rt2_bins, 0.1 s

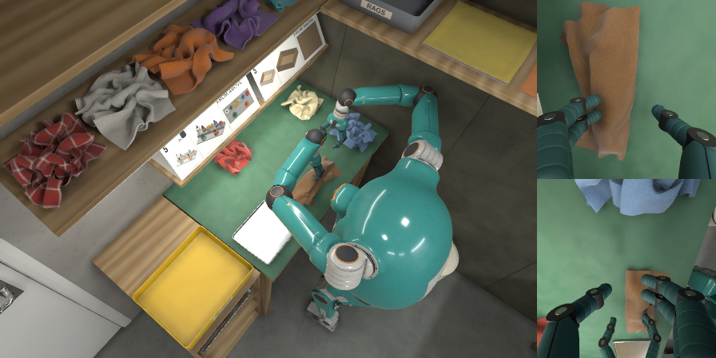R 383 -311 103, 0 21 -98, -100 0 0, 40, tips 0 -29 146, 12 28 147, -12 28 147. L 383 -151 51, 0 1 -100, 100 -1 0, 69, tips 0 44 145, 12 -43 146, -12 -43 147. Base. Camera 11 637 1422, 30 -41 -86, -79 -61 1

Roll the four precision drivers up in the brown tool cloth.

0 128 128 128 128 128 128 175 128 128 128 128 128 128 128 128 128 128 128 127 128 128 128 114 128 128 128 128 128 128 128 128 128 128 128 128
